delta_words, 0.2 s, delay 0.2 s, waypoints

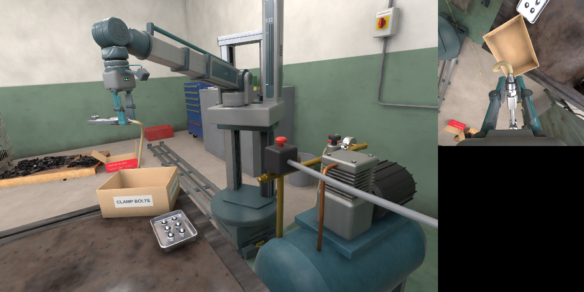R -278 95 652, 0 100 0, -43 0 -90, 19. Base. Camera 366, -2 29 96, 100 7 0

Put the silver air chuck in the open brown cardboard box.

R right 48 near 6 cw 11 close 19 B500500499
